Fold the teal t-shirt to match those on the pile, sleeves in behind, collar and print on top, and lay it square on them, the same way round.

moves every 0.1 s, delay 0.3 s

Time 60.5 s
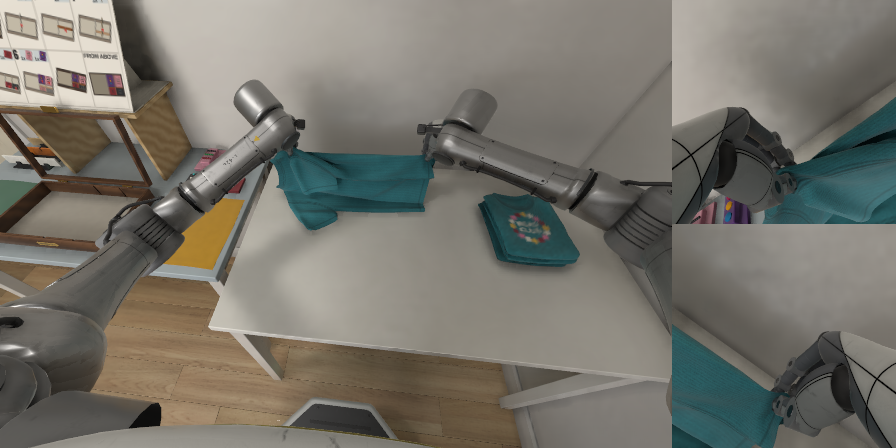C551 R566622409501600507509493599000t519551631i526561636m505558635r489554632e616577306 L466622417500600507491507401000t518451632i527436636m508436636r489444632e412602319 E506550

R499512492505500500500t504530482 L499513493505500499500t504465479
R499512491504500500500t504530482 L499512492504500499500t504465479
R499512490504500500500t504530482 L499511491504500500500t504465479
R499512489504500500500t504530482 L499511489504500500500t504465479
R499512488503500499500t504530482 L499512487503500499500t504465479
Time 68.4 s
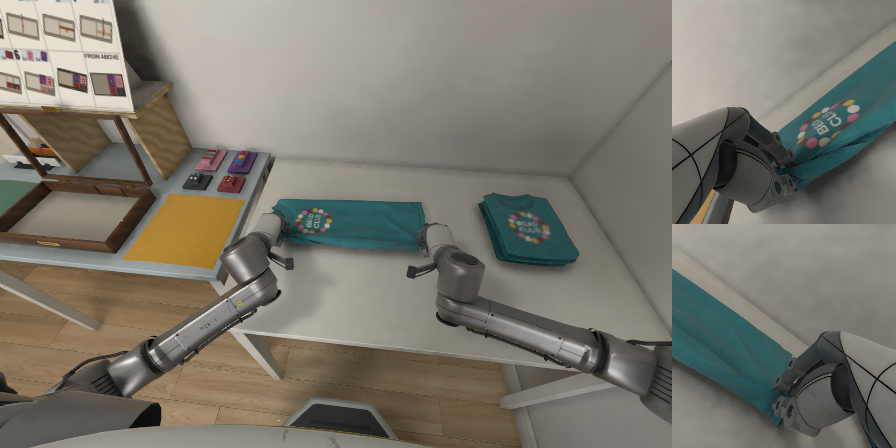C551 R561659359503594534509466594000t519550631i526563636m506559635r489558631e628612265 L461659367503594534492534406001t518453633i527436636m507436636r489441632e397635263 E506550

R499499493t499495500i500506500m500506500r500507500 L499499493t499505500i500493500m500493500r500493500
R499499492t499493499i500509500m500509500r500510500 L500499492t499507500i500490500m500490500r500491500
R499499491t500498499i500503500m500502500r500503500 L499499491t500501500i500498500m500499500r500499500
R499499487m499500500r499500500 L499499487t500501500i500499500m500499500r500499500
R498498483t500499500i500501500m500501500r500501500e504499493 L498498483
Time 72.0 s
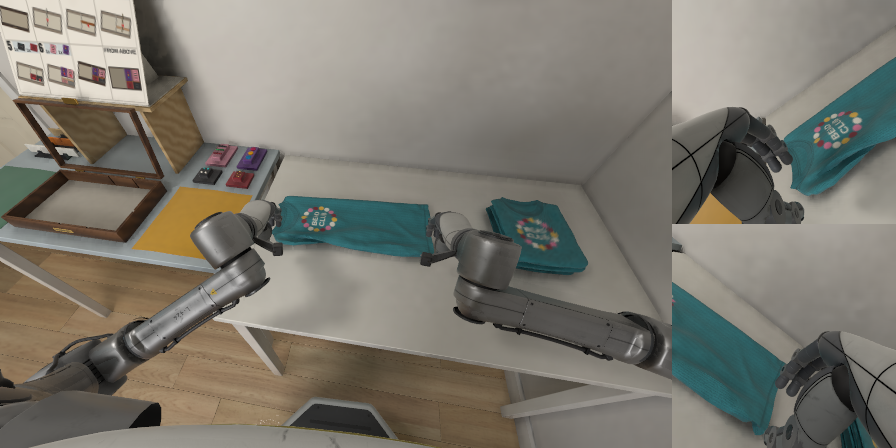C551 R560637346502598521509479597043t514521634i525580635m506580635r488581632e635601269 L460637354502598521491521403043t514479634i525420635m507420635r489419632e393630270 E506550

R500499499 B498492511
B498492511
B499492512
B499491513
B498490514
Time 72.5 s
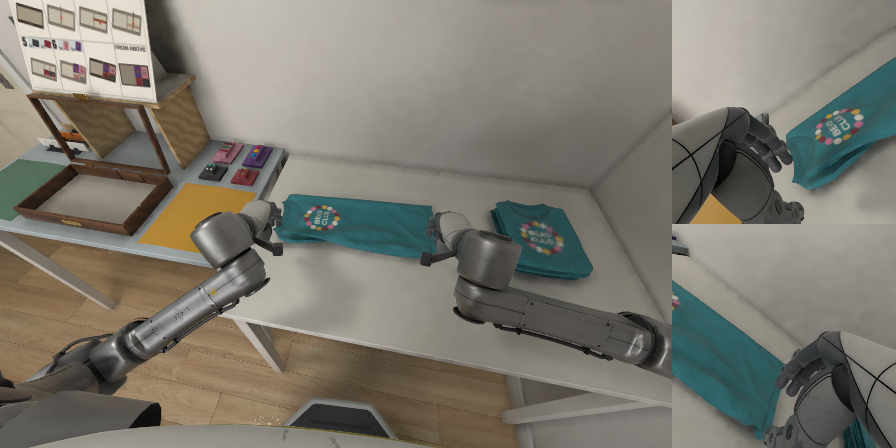C551 R560637346502598521509479597043t514521634i525580635m506580635r488581632e635601268 L460637354502598521491521403043t514479634i525420635m507420635r489419632e393630270 E506550

B498490515
B498490515
B498490515
B498489515
B498489516
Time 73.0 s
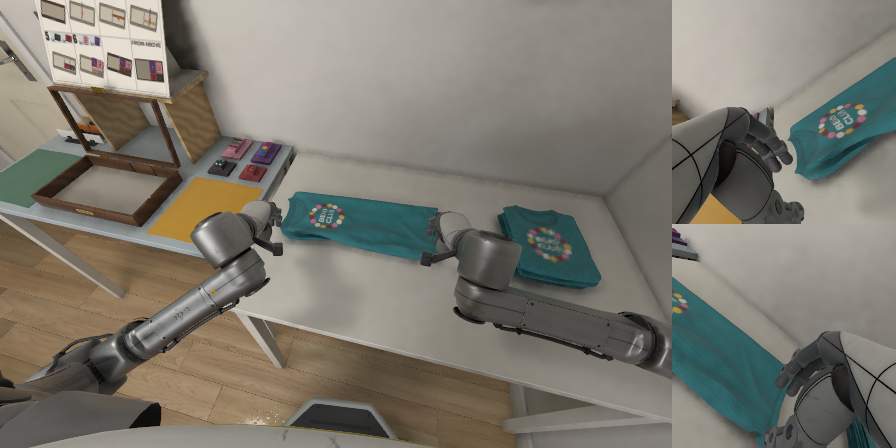C551 R560637346502598521509479597043t514521634i525580635m506580635r488581632e634601268 L460637354502598521491521403043t514479634i525420635m507420635r489419632e393630270 E506550

B498489516
B498490515
B499490515
B499490515
B498490514
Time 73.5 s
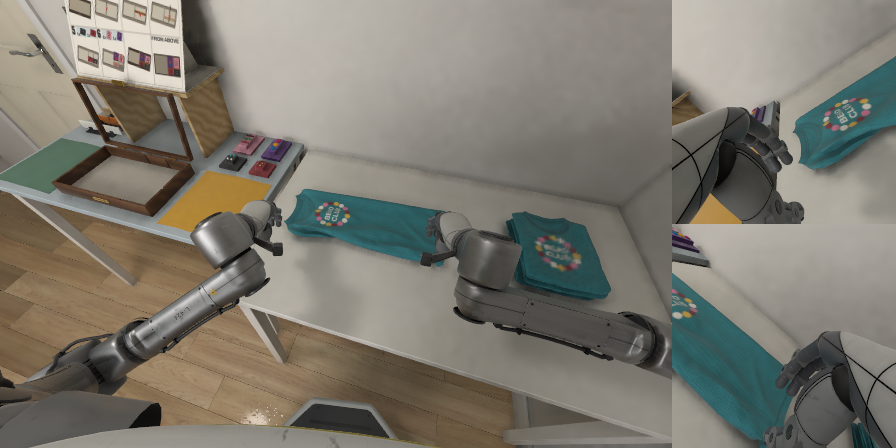C551 R560637346502598521509479597043t514521634i525580635m506580635r488581632e634601268 L460637354502598521491521403043t514479634i525420635m507420635r489419632e393630270 E506550

B498491513
B498491513
B499492512
B499493511
B499493510
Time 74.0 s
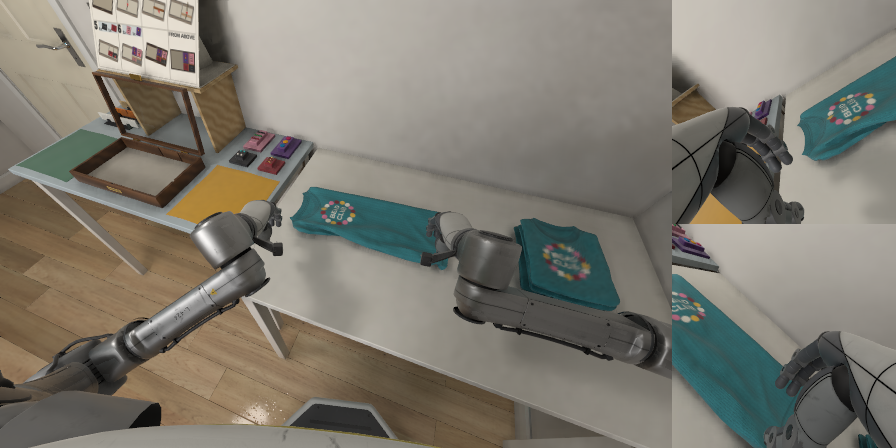C551 R560637346502598521509479597043t514521634i525580635m506580635r488581632e635601269 L460637354502598521491521403043t514479634i525420635m507420635r489419632e393630270 E506550

B499494509
B499495507
B499495506
B499496505
B499497504
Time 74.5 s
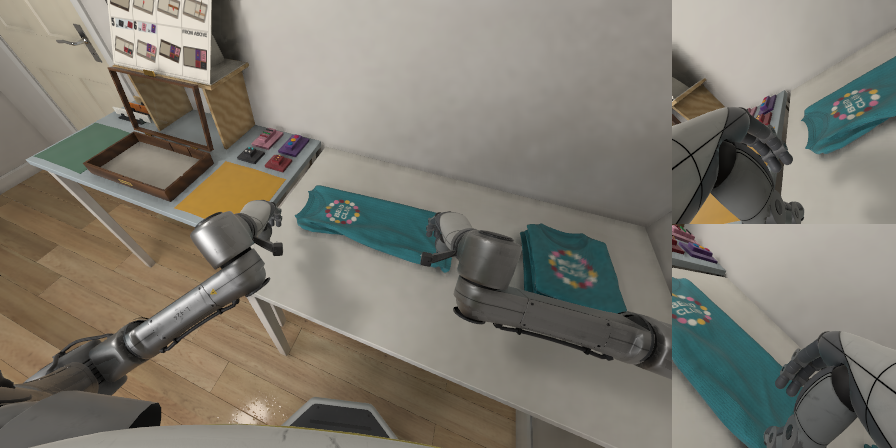C551 R560637346502598521509479597043t514521634i525580635m506580635r488581632e634601268 L460637354502598521491521403043t514479634i525420635m507420635r489419632e393630270 E506550

B500498503
hold
hold
hold
hold
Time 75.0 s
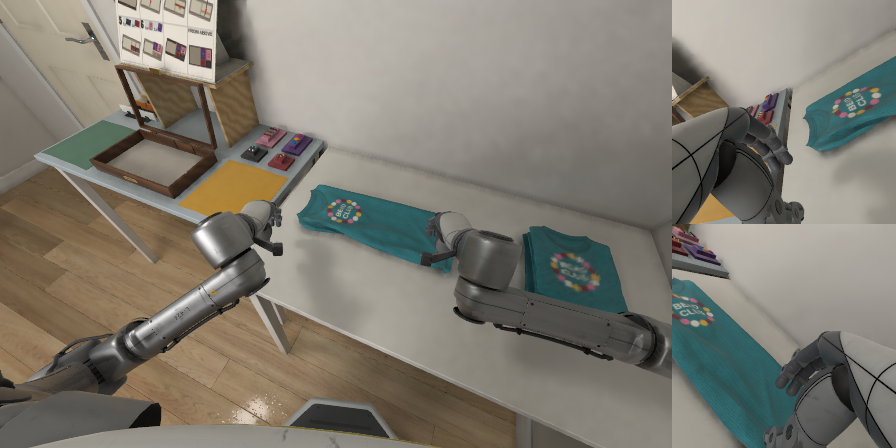C551 R560637346502598521509479597043t514521634i525580635m506580635r488581632e634601269 L460637354502598521491521403043t514479634i525420635m507420635r489419632e393630270 E506550

hold
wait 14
E497501
E480506
E452513
E418523
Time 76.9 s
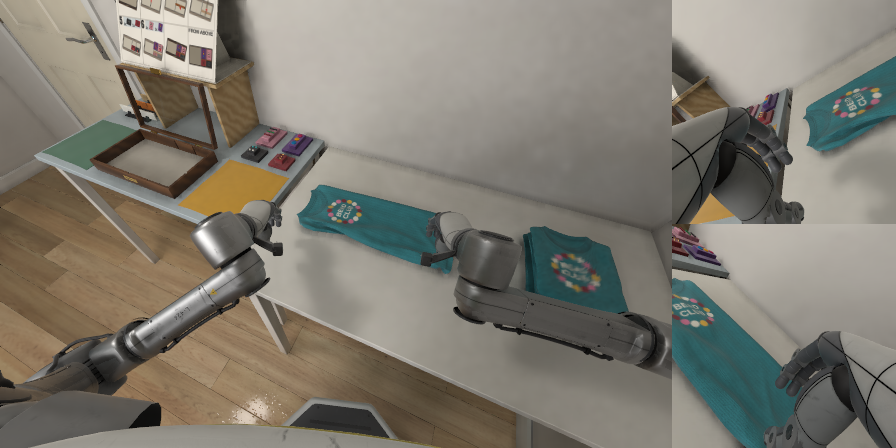C551 R560637346502598521509479597043t514521634i525580635m506580635r488581632e634601268 L460637354502598521491521403043t514479634i525420635m507420635r489419632e393630270 E506550

E388531
E366537
E355540
E357540
E371536
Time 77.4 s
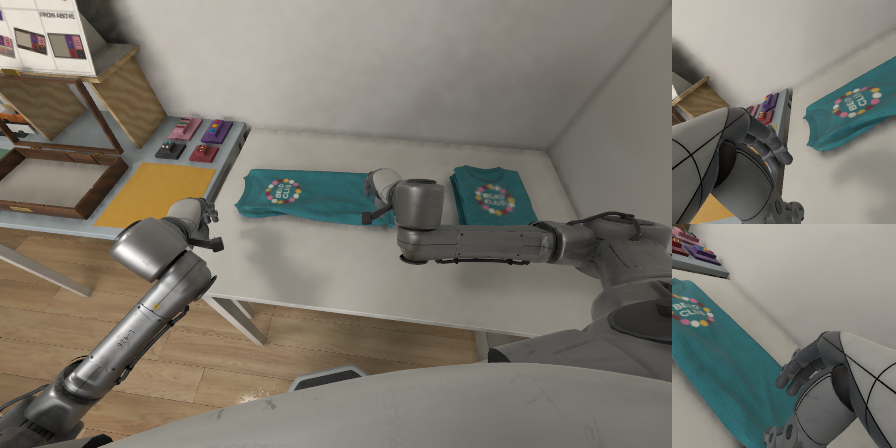C557 R515635361494598520473479594043t514521634i525580635m506580635r488581632e612599315 L419635333494598520527521406043t514479634i525420635m507420635r489419632e386628231 E485556

E396529
E430519
hold
hold
hold
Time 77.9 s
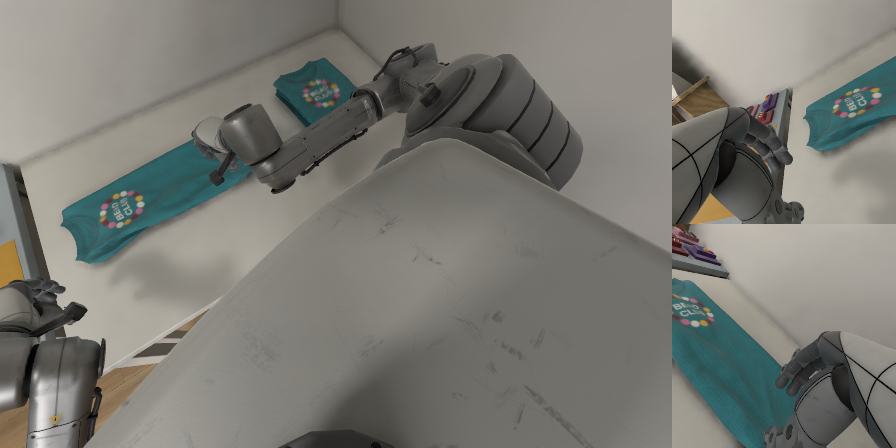C568 R429632343483598512419479555043t514521634i525580635m506580635r488581632e533596371 L374632260483598512581521445043t514479634i525420635m507420635r489419632e414625161 E445567

hold
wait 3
E507498
E528491
E560481
E593471
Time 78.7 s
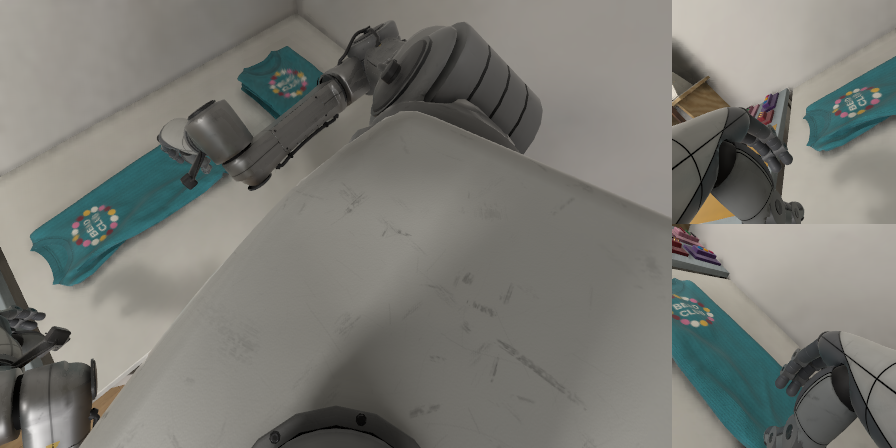C569 R420631337482598510415479548043t514521634i525580635m506580635r488581632e522596373 L372631249482598510585521452043t514479634i525420635m507420635r489419632e421625154 E440569

E621463
E637457
E640456
E629459
E605467
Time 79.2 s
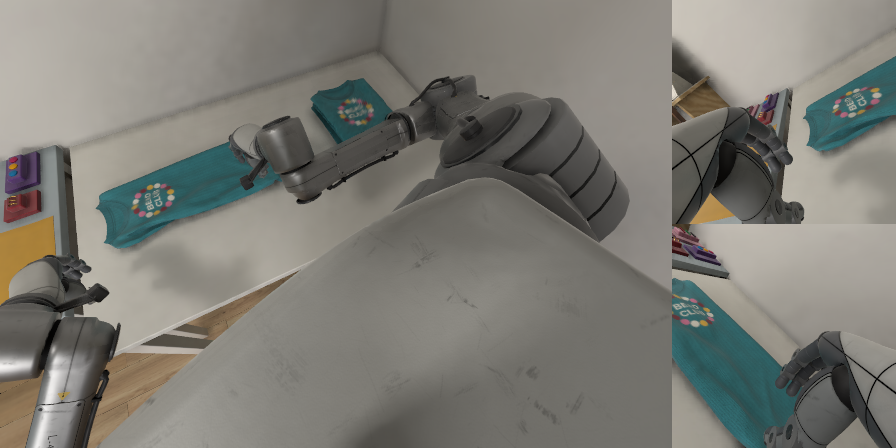C562 R468633359487598517441479578043t514521634i525580635m506580635r488581632e575598351 L388633298487598517559521422043t514479634i525420635m507420635r489419632e395627191 E464561

E572478
hold
hold
hold
hold
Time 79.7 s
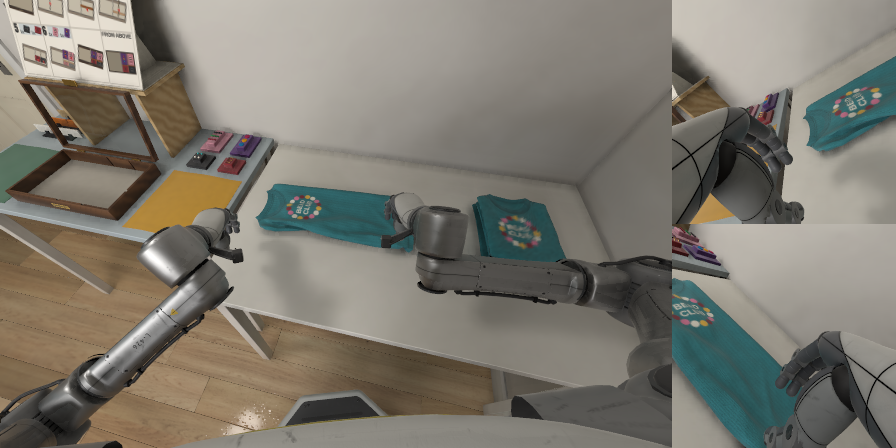C551 R543637353499598521495479598043t514521634i525580635m506580635r488581632e628601286 L443637347499598521505521402043t514479634i525420635m507420635r489419632e389630255 E498551

hold
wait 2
Le490491506
Le473475516
Le463462523
Le463456526
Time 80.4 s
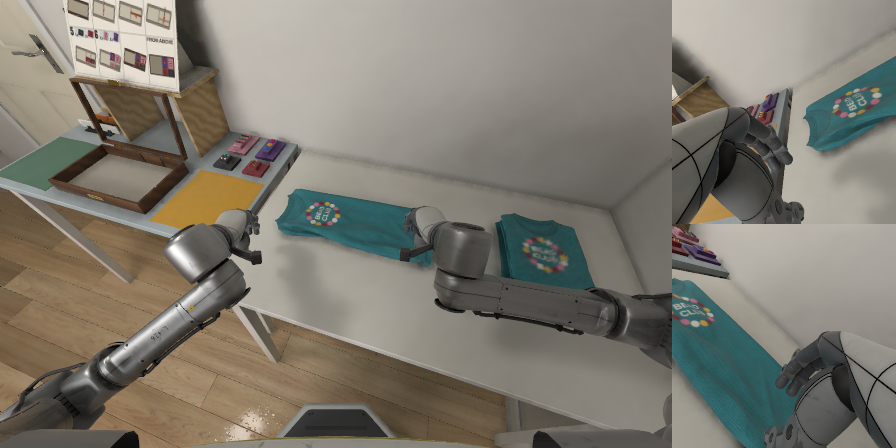C550 R548637352500598521498479598043t514521634i525580635m506580635r488581632e630601282 L447637349500598521501521402043t514479634i525420635m507420635r489419632e390630259 E500550

L500499499e468454527
Le473453527
Le478453526
Le482453526
Le487454526
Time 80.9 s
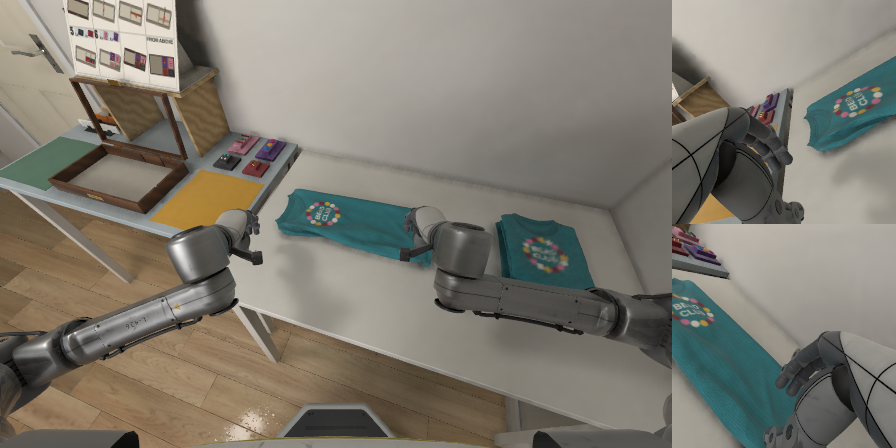C550 R548637352500598521498479598043t514521634i525580635m506580635r488581632e630601282 L448637349499598522502522402043t514479634i525420635m507420635r489419632e371606273 E500550

Le491455526
Le495457525
L500499499e498458524
Le501459523
Le504460523
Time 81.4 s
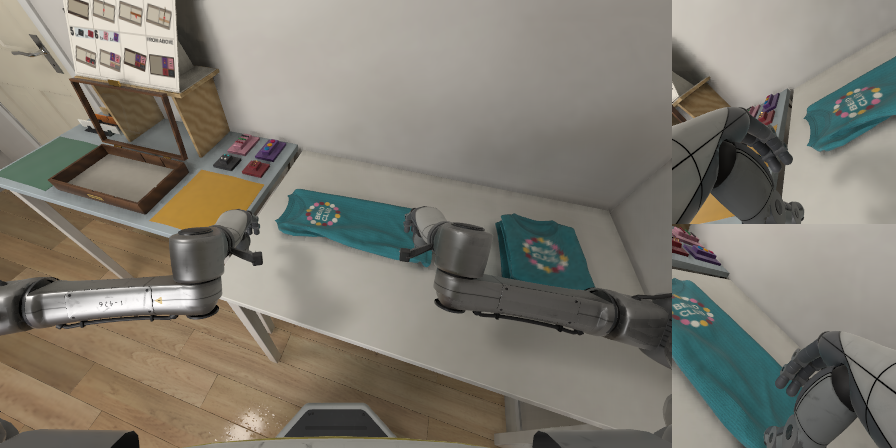C550 R548637352500598521498479598043t514521634i525580635m506580635r488581632e630601282 L448637349499598522502522402043t514479634i525420635m507420635r489419632e365587283 E500550

Le506462522
Le508461522
Le511462522
Le514462522
Le517464522
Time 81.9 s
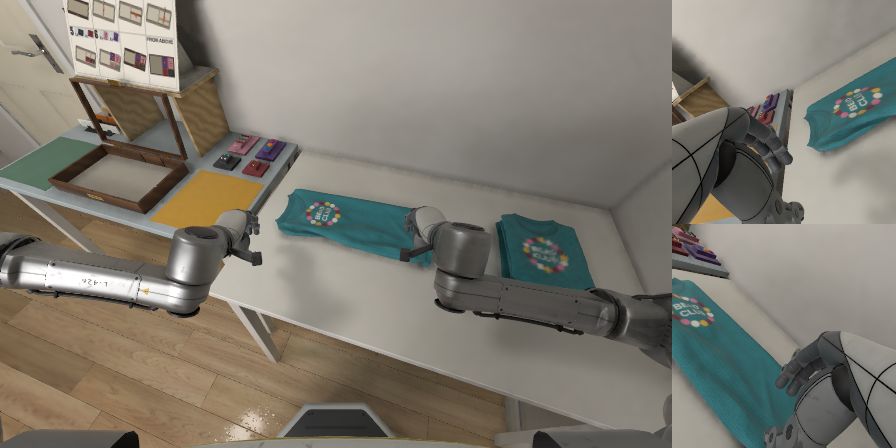C550 R548637352500598521498479598043t514521634i525580635m506580635r488581632e630601282 L448637349500598522502522402043t514479634i525420635m507420635r489419632e366562298 E500550

Rt500499500i500501500m500501500r500501500 Lt500501500i500499500m500499500r500499500e518467520
R499500501500499500500 L501499499e514479514
R499499504499497500500i500501500m500501500r500501500 L503498500499499500500t500501500i500499500m500499500
R497498508499495500500 L505499500498497500500t500501500
R496499512498492500500 L507500500498496500500
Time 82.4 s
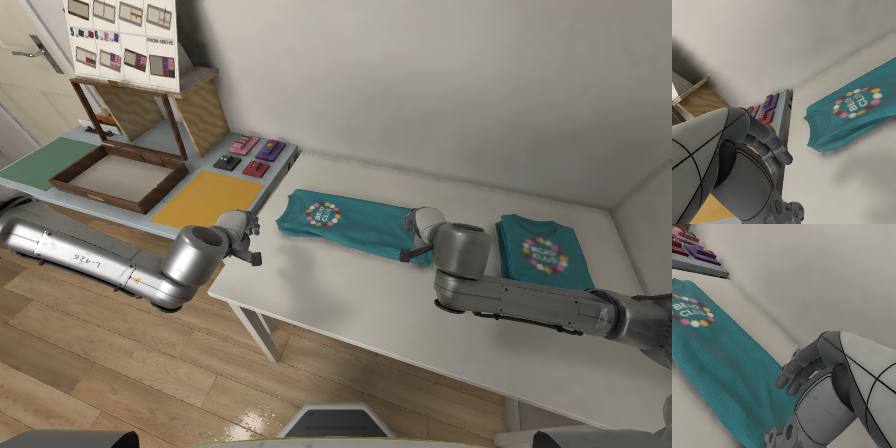C550 R548637352500598521498479598043t514521634i525580635m506581635r488581632e630601282 L448637349500598522502522402043t514479634i525420635m507420635r489419632e373547307 E500550

R495499518497489499500 L511499502498496499500
R494500522497487499500 L514499503498494498500
R492500526496485500500 L516499503498493498500
R490499528496484500500 L518499503498492499500e522503518
R490499529496483500500e495477524 L521499504498491498500e526503520
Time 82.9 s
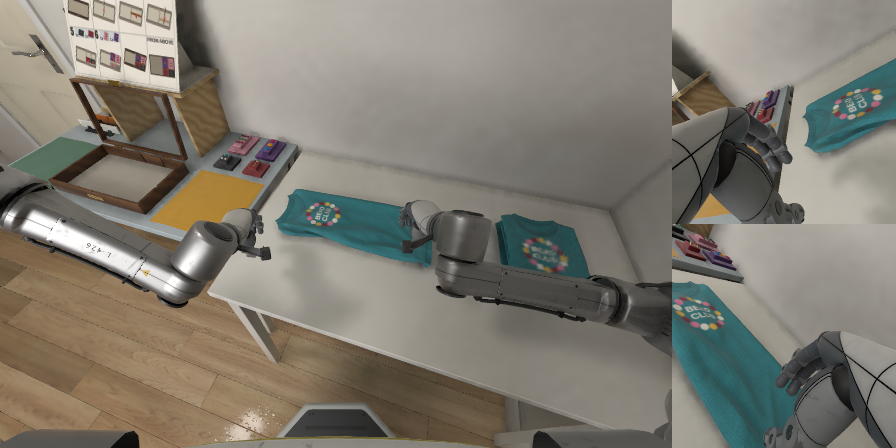C550 R546637357499598518486482597045t514520634i525581635m506581635r488582632e630597286 L451637350500598519507519402045t514480634i525419635m507419635r489418632e377546311 E500550

R491500529496483500500 L523499505497489498500e528504520
R491499528497483500500 L525500505497488498500e531506520
R490501526497484500500 L526501506497488498500
R490500526497484500500 L526500506498487498500
R490501524497485500500 L525500506498487498500
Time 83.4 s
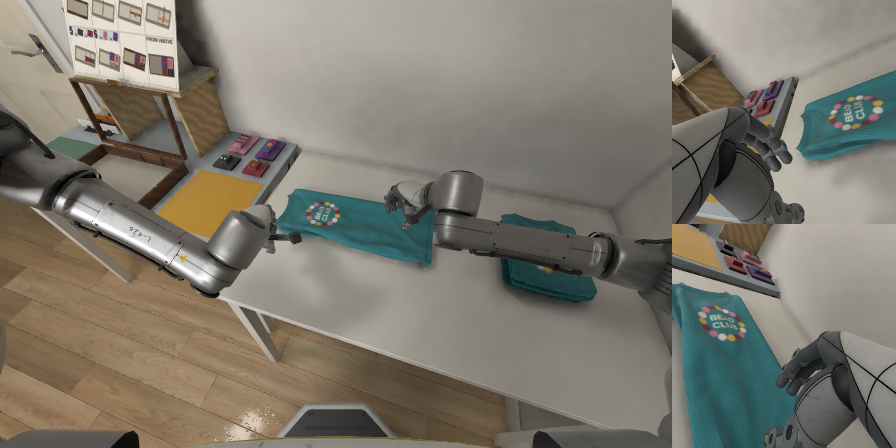C550 R540638374496600508455491589045t514520634i525581635m506581635r488582632e627583299 L462637352501599513526513404045t514480634i525419635m507419635r489418632e392549322 E500550

R490500522498486500500 L525500506498487497500e530508513
R490501520498486500500 L525501506499487497500e531508512
R490501518499487500500 L525500507499487498500e533509511
R490501516500488500500 L524500507499487499500e530509509
R490502515500488500500 L523501507499487499500e531509508
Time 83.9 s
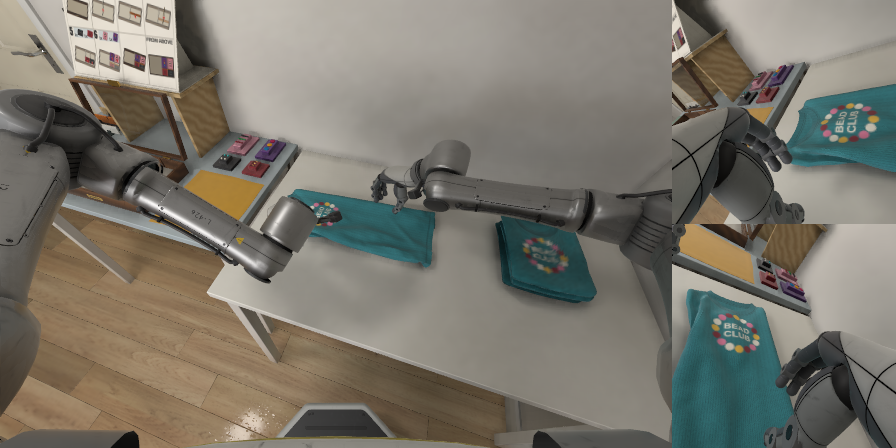C550 R535639387496600501431497572045t514520634i525581635m506581635r488582632e619573312 L477638356503599509549507413045t514480634i525419635m507419635r489418632e409554329 E500550

R491502514500489500500 L523502507499487498500e530510506
R491504513500489500500 L523502507500487498500e532504506
R491505513500489500500 L522504507500487499500e533504505
R491507512500490500500 L522506507500487499500e532511503
R491506512500490500500 L521507507501487499500e530514501
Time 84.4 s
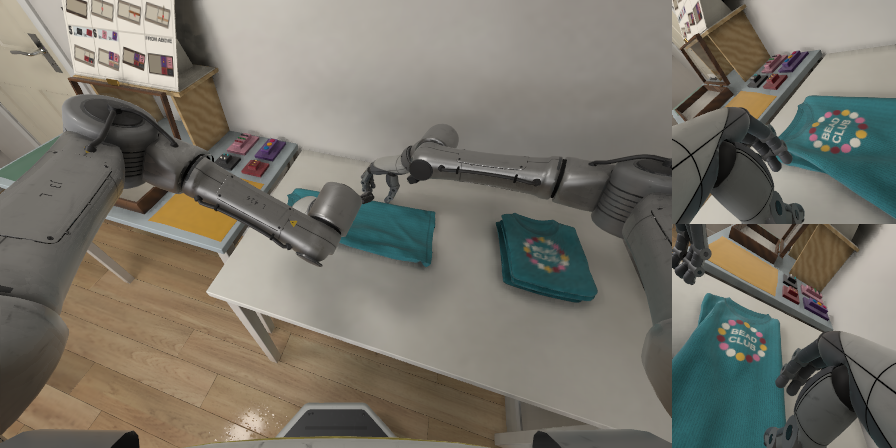C551 R530641395496600498418497557045t514520634i525581635m506581635r488582632e610569319 L489639360504600508568503427045t514480634i525419635m507419635r489418632e422557333 E500550

R491507509500491500500 L519509506501487499500e531515500
R492507508500492500500 L518510506502488499500
R493507506500493499500 L517510506502489499500
R493506505500494499500 L514510505502490500500
R494505504500495500500 L512509504502491500500
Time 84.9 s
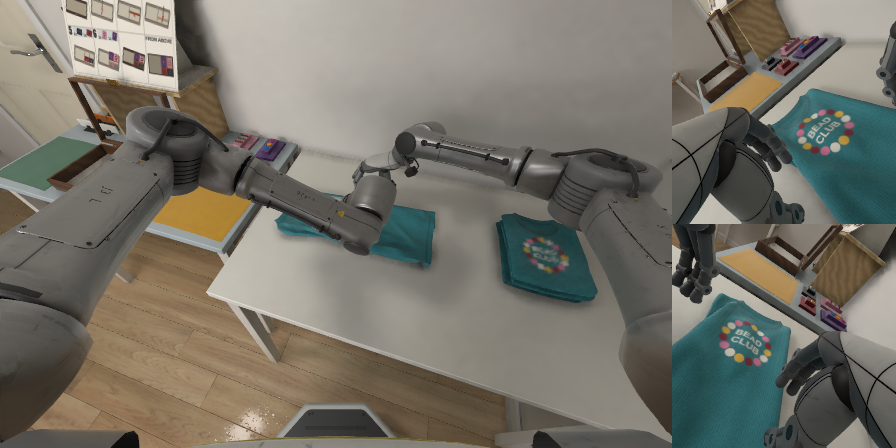C551 R525645402495600497408497538045t514520634i525581635m506581635r488582632e596573325 L501643365504599509585502448045t514480634i525419635m507419635r489418632e442564334 E500550

R495505503500496500500 L511507504502492500500
R496505501500496500500 L509506503501493499500
R496503501500497500500 L507505502501494499500
R497502500500498500500 L505504502501496500500
R497502500 L504503501501497500500
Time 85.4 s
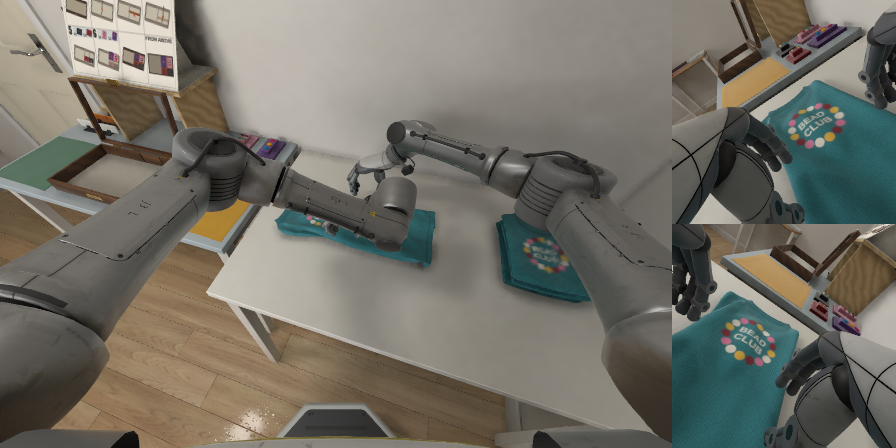C551 R522649405496600496404497529045t514520634i525581635m506581635r488582632e588576327 L508648368502599512593503463045t514480634i525419635m507419635r489418632e451569333 E500550

R498501499500499499500 L502502500501498500500
L501501500501499500500
hold
R499499499
hold
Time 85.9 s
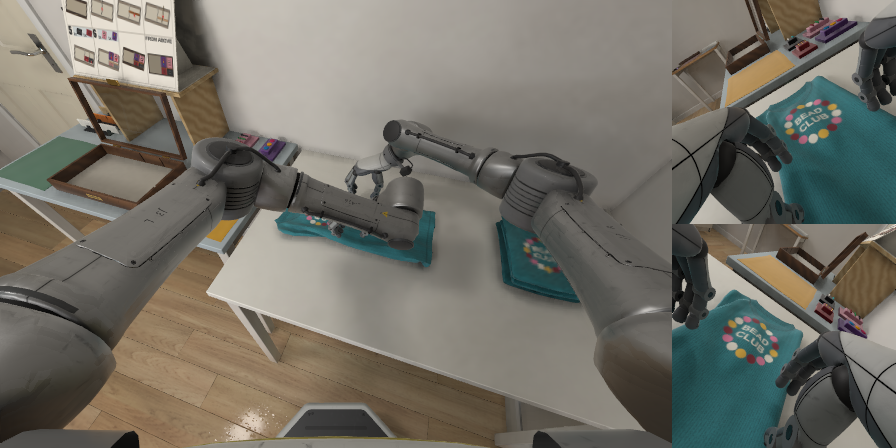C551 R521651406496600495403497525045t514520634i525581635m506581635r488582632e583577328 L511651369501599514595503470045t514480634i525419635m507419635r489418632e457572331 E500550

L499499499
hold
hold
R499498498
R499497497
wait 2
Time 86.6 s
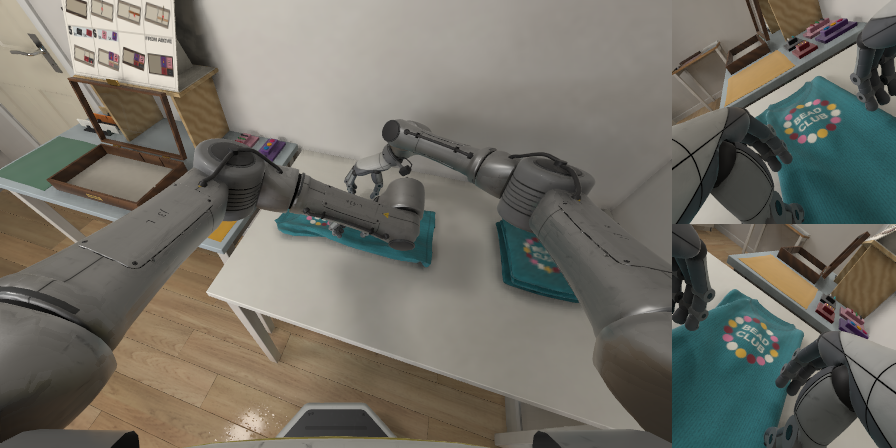C551 R521651406496600495403497525045t514520634i525581635m506581635r488582632e583577328 L512651370501599514596503471045t514480634i525419635m507419635r489418632e457572331 E500550

hold
R499500498 L499500499
R499502498 L499502499
R499506498 L499506498
R499508498 L499509498
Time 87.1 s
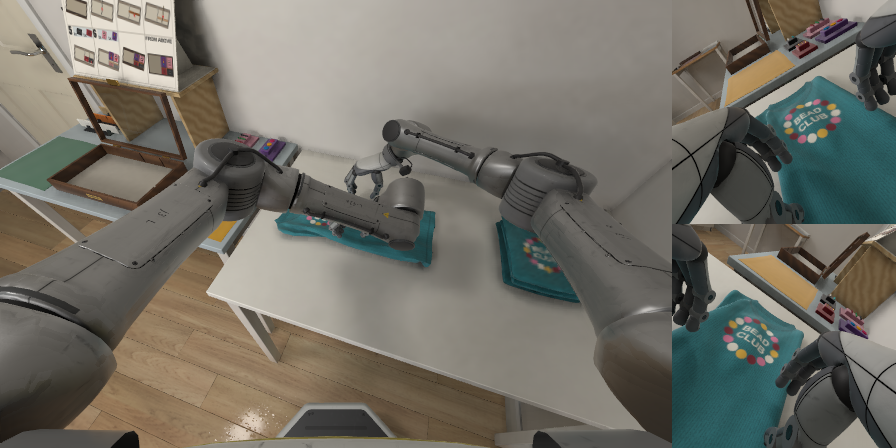C551 R521651406496600495403497525045t514520634i525581635m506581635r488582632e583577328 L512651370501599514596503471045t514480634i525419635m507419635r489418632e457572331 E500550

R499510498 L499510499
R499510498 L499511499
R499510498 L499511498500501500500e503505497
R499509498 L499510498e502504497
R499508497 L499508498e504503498
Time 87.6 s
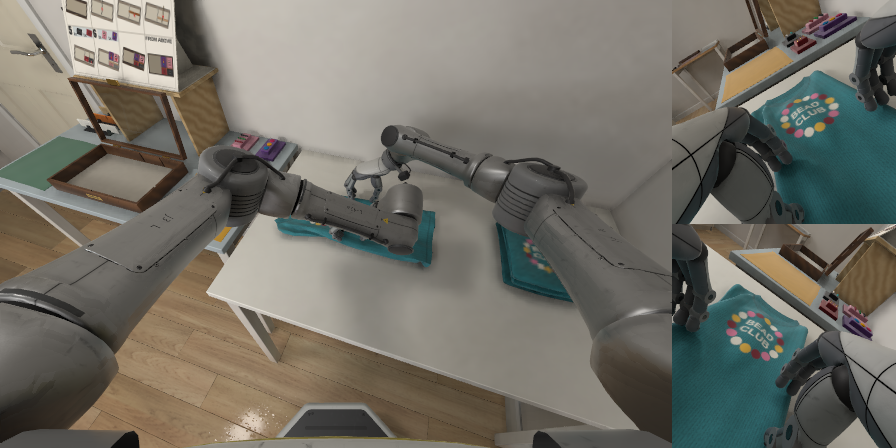C551 R521656406496600495403497525045t514520634i525581635m506581635r488582632e581580328 L512656370501599514596503471045t514480634i525419635m507419635r489418632e458575330 E500550

R499507497 L499506498e502505498
R499505498 L499505499e502504498
R499503498 L499504499e501504498
R500504498 L499504499
R500504498m500501500 L499505499
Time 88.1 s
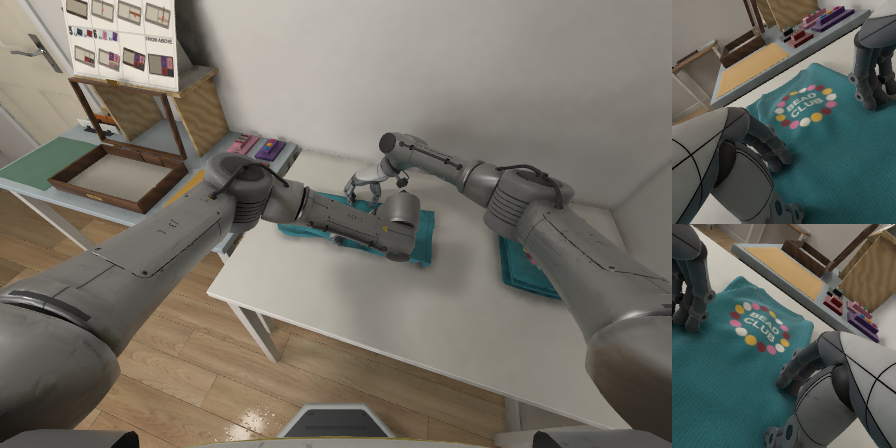C550 R521661406496600495403497525044t514520634i525581635m506581635r488582632e578583328 L512661369501599514595503470045t514480634i525419635m507419635r489418632e459578330 E500550

Rt500499501 L499505500500501500500
hold
R499504498500500501500t500498501
Lt500502500
Lt500502501
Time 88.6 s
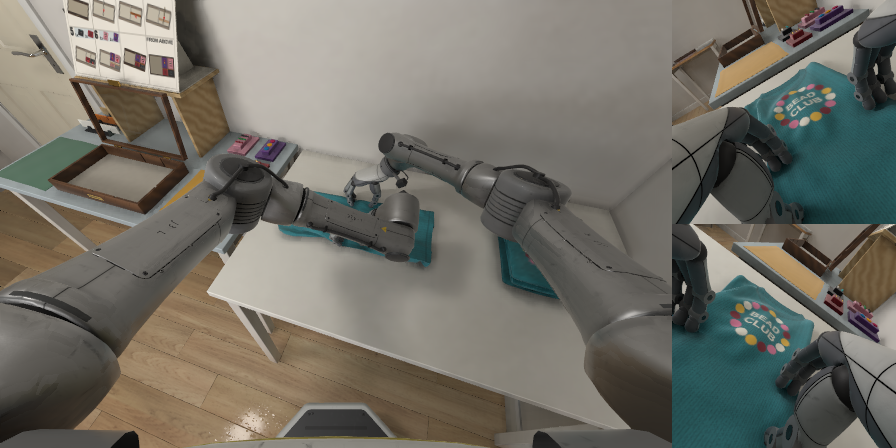C550 R521661407497600496403498525044t514521634i525581635m506581635r488582632e578583329 L512661370502599514595502469045t514479634i525419635m507418635r489418632e459578330 E500550

Rt500501500i500499500m500499500r500498500 Lt500500501i500501500m500501500r500502500
Rt500505499i500498500r500496500 Lt500497500i500502500r500504500
Rt501513498i499494499m500497500r500495500 Lt501487498i499508499m500504500r500505500
Rt502520496i499490498m500495499r500496500 Lt502478495i499512498m500506499r500504500
R500504498t502521495i499489498m500494499r500497500 L498504499t502476494i499513497m500508499r500503500
Rt501518495i499490498m500493499r500496500 Lt501483495i500510498m499507499r500504500
Rt499506499i500495499r500496500 Lt499497500i500504500r500505500
